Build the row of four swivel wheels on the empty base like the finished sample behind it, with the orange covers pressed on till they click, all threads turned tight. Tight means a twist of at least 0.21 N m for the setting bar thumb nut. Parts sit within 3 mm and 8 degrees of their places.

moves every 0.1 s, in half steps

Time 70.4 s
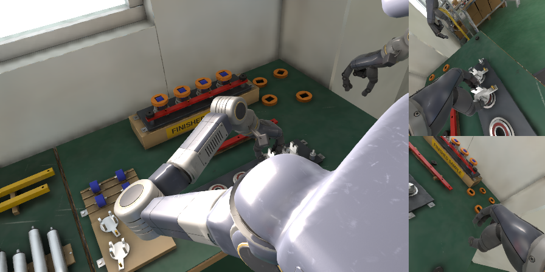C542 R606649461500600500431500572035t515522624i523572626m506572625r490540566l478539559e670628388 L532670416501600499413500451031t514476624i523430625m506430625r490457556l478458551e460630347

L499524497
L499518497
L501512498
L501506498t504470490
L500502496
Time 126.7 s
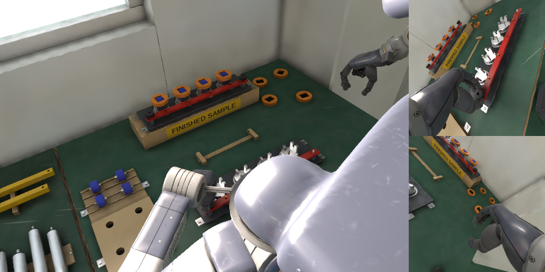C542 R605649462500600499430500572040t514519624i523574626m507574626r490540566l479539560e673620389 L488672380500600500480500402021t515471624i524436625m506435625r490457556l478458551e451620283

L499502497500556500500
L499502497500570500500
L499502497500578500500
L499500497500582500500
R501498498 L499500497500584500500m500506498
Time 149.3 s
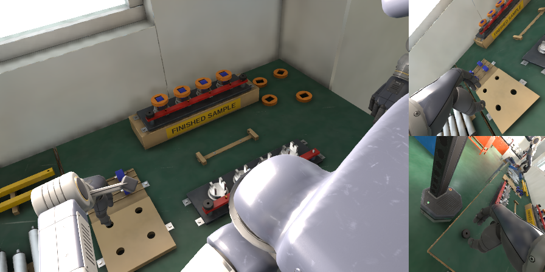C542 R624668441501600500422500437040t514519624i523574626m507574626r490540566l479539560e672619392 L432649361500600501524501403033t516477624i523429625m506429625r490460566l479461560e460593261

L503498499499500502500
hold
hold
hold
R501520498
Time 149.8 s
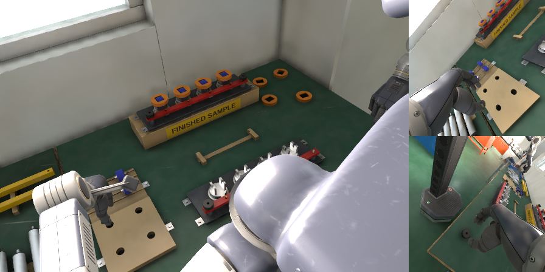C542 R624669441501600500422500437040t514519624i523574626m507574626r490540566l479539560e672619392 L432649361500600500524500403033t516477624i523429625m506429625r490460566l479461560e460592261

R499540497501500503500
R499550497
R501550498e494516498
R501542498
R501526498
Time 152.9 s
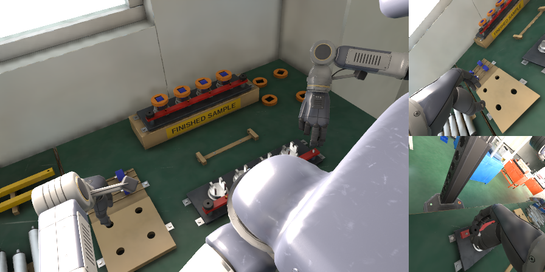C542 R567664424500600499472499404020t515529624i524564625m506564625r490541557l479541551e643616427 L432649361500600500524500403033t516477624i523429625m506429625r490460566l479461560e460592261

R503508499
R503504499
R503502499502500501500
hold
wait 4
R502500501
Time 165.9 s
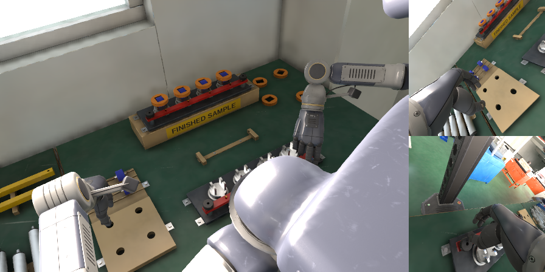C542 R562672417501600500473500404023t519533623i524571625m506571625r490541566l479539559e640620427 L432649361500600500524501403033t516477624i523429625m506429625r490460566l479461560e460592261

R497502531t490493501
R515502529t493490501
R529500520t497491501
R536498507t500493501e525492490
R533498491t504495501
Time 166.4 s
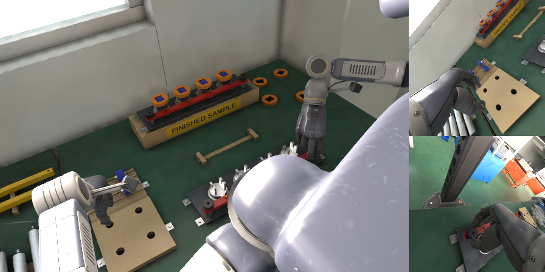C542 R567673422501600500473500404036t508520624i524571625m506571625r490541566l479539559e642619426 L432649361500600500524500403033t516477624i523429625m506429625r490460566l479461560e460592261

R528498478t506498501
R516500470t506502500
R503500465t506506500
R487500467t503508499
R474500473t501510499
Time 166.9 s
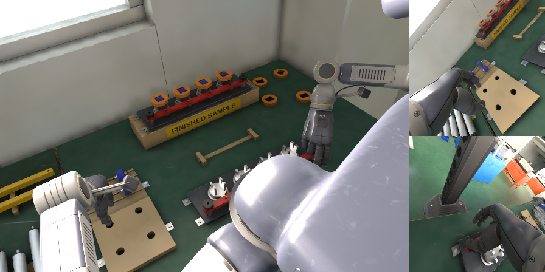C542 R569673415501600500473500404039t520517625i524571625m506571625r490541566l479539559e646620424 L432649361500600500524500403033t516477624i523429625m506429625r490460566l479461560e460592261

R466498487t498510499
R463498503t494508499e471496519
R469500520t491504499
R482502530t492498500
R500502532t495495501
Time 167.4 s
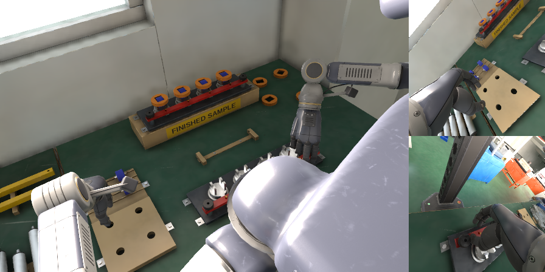C542 R562673417501600500473500404026t514530623i524571625m506571625r490541566l479539559e639620427 L431649361500600500524500403033t516477624i523429625m506429625r490460566l479461560e460592261

R516500530t497493501
R527498519t500493501
R531498508t502494501
R523500502t505496501
R511500498t507499501
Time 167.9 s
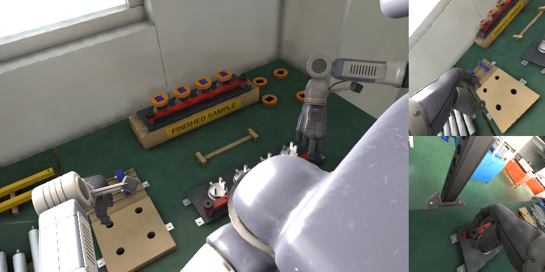C542 R567673423500600500473500404037t511519624i524571625m506571625r490541566l479539559e642620426 L432649361500600500524500403033t516477624i523429625m506429625r490460566l479461560e460592261

Rt506501501
Rt505502500
Rt503503500
Rt502504499
R503498499t500503499i500497500m501496500
R504498506i500490501m501490500
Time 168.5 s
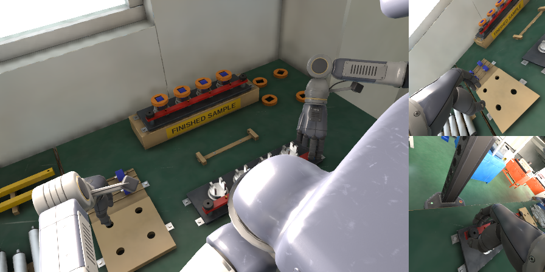C542 R567673423501600500473500404034t516519624i524569625m506569625r490541566l479539559e642620426 L432649361500600500524500403033t516477624i523429625m506429625r490460566l479461560e460592261

R506496513t500512498i499497499m500496498l500500499
R505496510t501526494i498491497m499491496r500500497l500500498
Rt503537486i498486494m499486493l501500497
Rt504535485i498483494m499484493r500500497
R501498498500504500500t504533486m499483493r500500497l501501498e502494501
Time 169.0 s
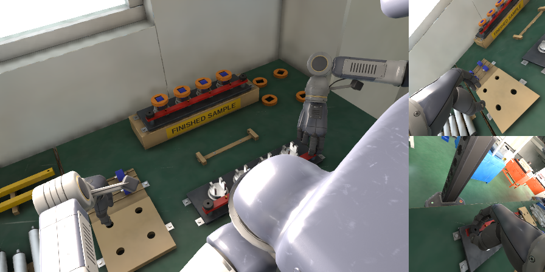C542 R568672425501600500473500404018t516530623i524564624m505564624r490540562l479539556e642619426 L432649361500600500524500403033t516477624i523429625m506429625r490460566l479461560e460592261

R501498496500520500500i497483494l501500498e516498491
R501498496500540500500r500500497l500500498
R501500498500564500500t504534485l500500498
R501500498502582501500r500500497l500500498e565518441
R501500498502592501500
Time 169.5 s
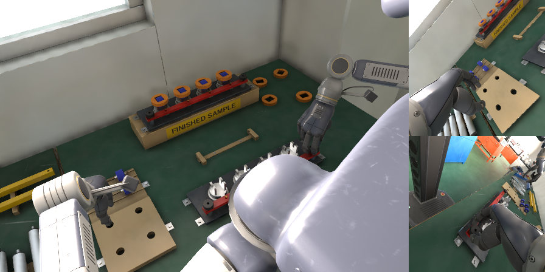C542 R568672424501600500427501432018t513530623i523563624m505563624r491540558l479540553e653622417 L432649361500600500524500403033t516477624i523429625m506429625r490460566l479461560e460592261

R501500498499586502500r499501498l500501498e557512434
R500498500499554502500
hold
Rt511534485i498486495m500482492r500501499l500501499
hold
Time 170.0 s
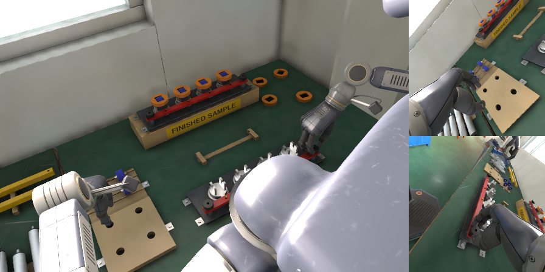C542 R568672424500600499409500458018t511530623i524562624m505564625r490542557l478541551e661623408 L432649361500600500524500403033t516477624i523429625m506429625r490460566l479461560e460592261

R499498502500504500500
R499500502500522500500t511534484i497485494m501482491r500502499
R500500500500544500500
R501500498503568499500
R501500498500580500500t513534485i497484494
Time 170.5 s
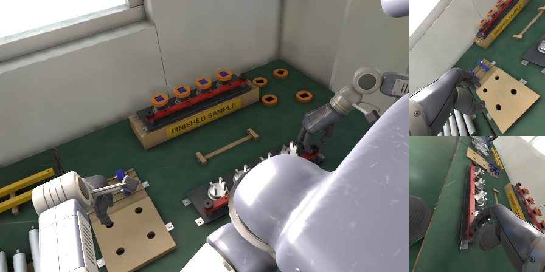C542 R568672424500600500400500496017t508531623i524563624m507564624r490543556l478542551e665624402 L432649361500600500524500403033t516477624i523429625m506429625r490460566l479461560e460592261

R501498498499556502500
R501498498500522500500t517534484e505500491
R501498498500506500500
hold
hold
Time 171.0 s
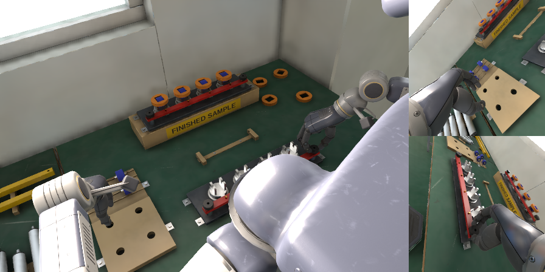C542 R568672424499600500401499513018t510530623i525562624m507564624r490543556l478542551e667625397 L432649361500600500524500403033t516477624i523429625m506429625r490460566l479461560e460592261

R501500498501516498500t516535484i496484494
R501500498501534498500
R501500498500554500500t517535483
R503500499500564500500
R502500501500544500500
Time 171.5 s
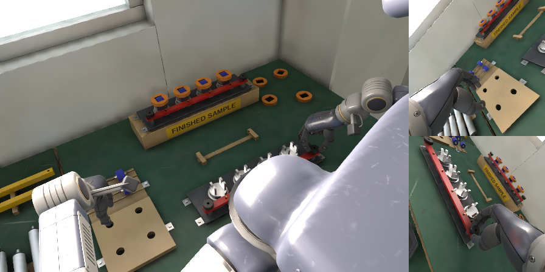C542 R568672424500600500413500549018t512530623i524562624m507565624r490543556l478542551e666632393 L432649361500600500524500403033t516477624i523429625m506429625r490460566l479461560e460592261

R502500501500518500500
hold
Rt517536483m498481491
Rt514528489i497488496m498485494 L500500504t499504500i500496500m501495500
Rt505510498i499496499m500495498 L496506526500496500500t499505500i500495500
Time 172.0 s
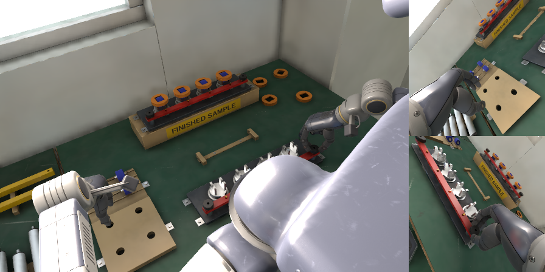C542 R568672424500600500414500552019t512530623i524562624m506565625r490543556l478542551e665634392 L431649362500600500525500403038t515479624i523427625m506427625r490460566l479461560e460592262

Rt500499500i500501500m501501500 L492514555500492500500m500496500
Rt500498500i500502500m501502500 L485524590500488500500e444494584
R502496501t501497500i500503500m500503500 L480532619500484500500t500501500e437498609
R502476501500502500500t501496500i500504500m500504500 L478534631502482501500e442508628
R506452502500504500500t503494500i499506500m500504500r500498504l500499504 L478534631501482503500e456512633
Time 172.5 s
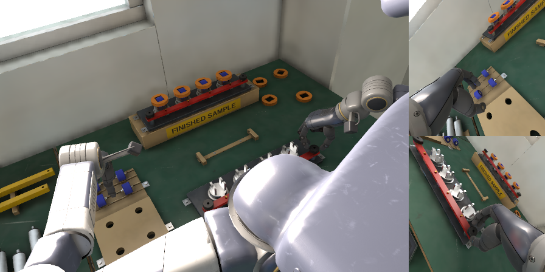C542 R568669425500600500415500553028t512525624i525567625m507570625r490543556l478542551e665633393 L426658391501600500537500407043t515482624i523424625m506424625r490460566l479461560e446593286

R525428518500508500500t503496500l500499503 L477532626501482503500e467516635
R546418537500512500500t502498501r500498507l501498506 L480530621502482501500e483522628
R565436559500514500500t501500501i500501501r500499504l500499503 L485530595502486501500e495522603
R582460576500514500500r500500504l500500503 L489526562501490503500
R590472584500514500500m499500500r500500502l500500502 L493516529
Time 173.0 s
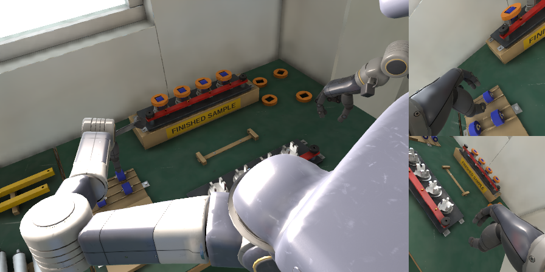C542 R583653440500600500422500563034t514522625i524571626m507571625r490541564l478540557e671624392 L421666417500600500549500413043t515482624i523424625m506424625r490460566l479461560e441597315

R590476584500514500500r500500502 L498506506
R587478580500514500500t501500500r500500502e514480486
R581480574500514500500l501500501e508480497
R561490558500510500500r500499501e504490501 L501500498
R541500539500506500500e501496503
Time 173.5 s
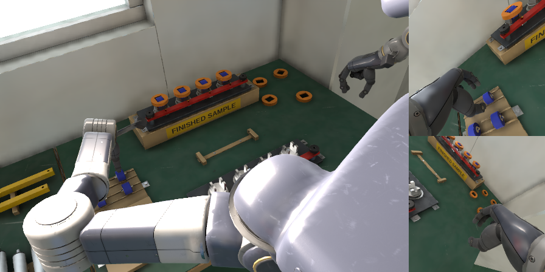C542 R603648458499600499429500571034t515522625i524571626m506571625r490541566l479539559e674619388 L421666417499600501549501413043t515482624i523424625m506424625r490460566l479461560e441598317

R521502519
hold
hold
hold
R501500498
hold
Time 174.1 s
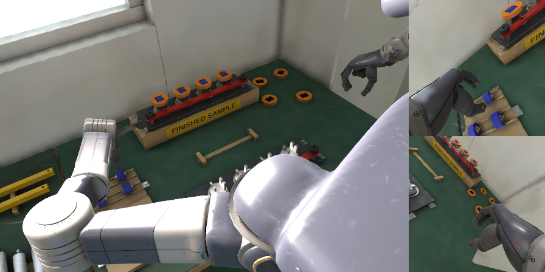C542 R605649461500600500430500571034t515522625i524571626m506571625r490540566l479539559e674619388 L421667417499600501549501413043t515482624i523424625m506424625r490460566l479461560e441598317

L501508498
L501528498498500499500
L503544499
L501550498
L501546498e503522508
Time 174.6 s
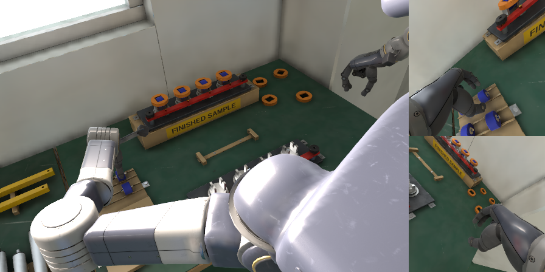C542 R605649461500600499430500571034t515522625i524571626m506571625r490540566l479539559e674619388 L421675417500600499549500413043t515482624i523424625m506424625r490460566l479461560e442603318

L501532498
L501518498
hold
hold
hold
Lt500491500i500508500m500508500
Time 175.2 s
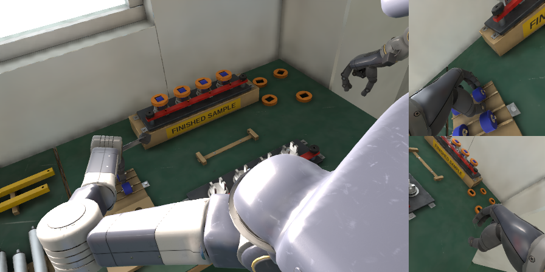C542 R605649461500600499430500571034t515522625i524571626m506571625r490540566l479539559e674619388 L421680417500600500549500413043t515482624i523424625m506424625r490460566l479461560e442605319

Lt500497500i500501500m500501500
Lt501490498i500504499m500504499r500500499l500500499
Lt500496500i500505500m500505500r500500501l501500500
Lt500500501i500504500m500504500
Lt500498500i500501500m501500500
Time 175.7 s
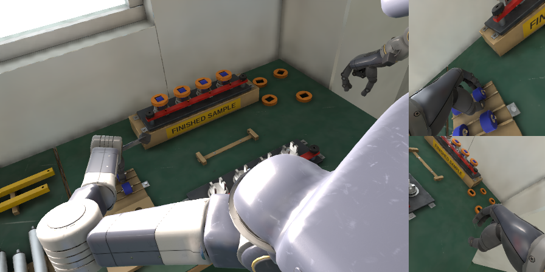C542 R605649461500600499430500571034t515522625i524571626m506571625r490540566l479539559e674619388 L421680417500600500549500413032t515477625i524430626m506430625r491460566l479461560e442605319

L503496499t501487497i500502499m500502499r499500498l500500498
L503490499t502479493i499506498m500506497r500500497
L503470499t502479494i499509498m499509497r500500497l500500497
L510448497t502480494i499513497m499512496r500500497l501500497
L540432501r500500497e496454494
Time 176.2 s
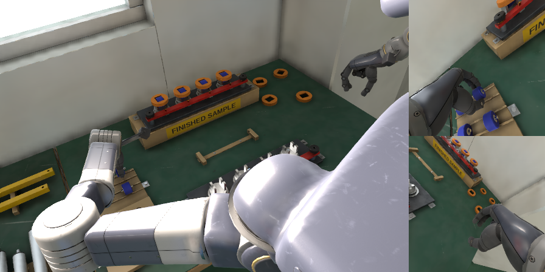C542 R605649461500600499430500571034t515522625i524571626m506571625r490540566l479539559e674619388 L422674417500600500549500413029t515473624i524429625m506429625r490460563l479461557e442602318

L576430503r500500497l500500498e497446503
L607452507r500500497l500500498
L626480507
L631494510t502479494r500499497l500499498e505496538
L629498509e506496545
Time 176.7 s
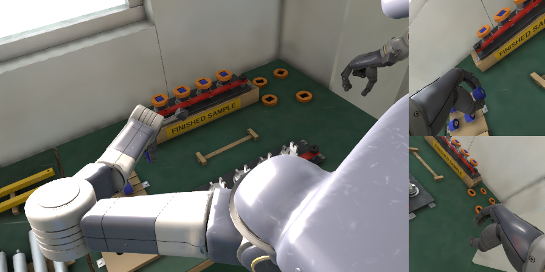C542 R605649461500600499430500571034t515522625i524571626m506571625r490540566l479539559e674619388 L451663419499600500549500413028t515473624i524430625m506430625r491460559l479460553e442594322

L630498507e510502557
L630496507i499511498r499499499l500499499e515504566
L632494508e522506577
L632496508e531506587
L630496507i498511497r500499499l500499499e542508591
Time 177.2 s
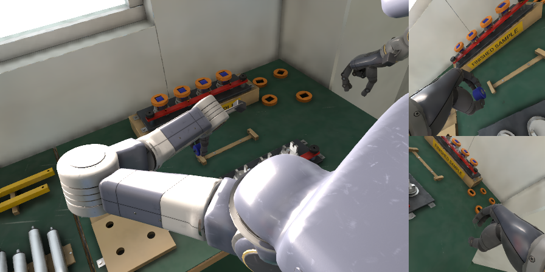C542 R605649461500600499430500571034t515522625i524571626m506571625r490540566l479539559e674619388 L487663422500600500549500413028t515473624i524430626m506430625r490458557l478459552e447595341

L629496509e553510595
L630496507e564514595
L630496507e574512592
L630496507e584512588
L628496506e591512580
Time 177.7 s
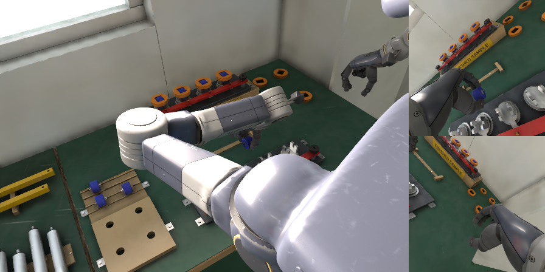C542 R605649461500600499430500571034t515522625i524571626m506571625r490540566l479539559e674619388 L522662425500600500549500413028t515474624i523430625m506430625r490458556l478458551e466598367

L624496507e598510569
L616498506e597506559
L591502503e579506541
L559508501e555512523
L528510500e526508510
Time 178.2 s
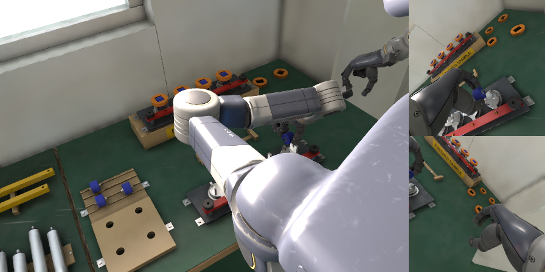C542 R606649461500600499430500571034t515522625i524571626m506571625r490540566l479539559e674619388 L550663427499600499549500413028t515474624i523430625m506430625r490458556l478458551e488601381

L507512498
L499508497
L499502497501500498500
L499502497
hold
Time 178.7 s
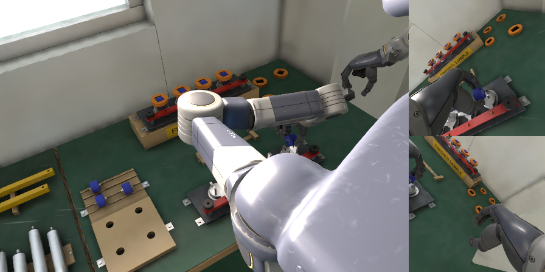C542 R605649461500600499430500571034t515522625i524571626m506571625r490540566l479539559e674619388 L551665427500600500549500413028t515474624i523430625m506430625r490458556l478458551e489602381

hold
Lt501479493m500510497r500499500
hold
hold
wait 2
L498498495
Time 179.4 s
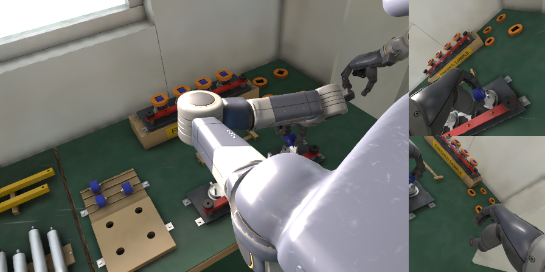C542 R605649461500600499430500571034t515522625i524571626m506571625r490540566l479539559e674619388 L551665428500600500549500413028t515473624i523430625m506430625r490457556l478458551e489602381

hold
L499498497
hold
hold
L501508496499500502500
L502518494499500504500
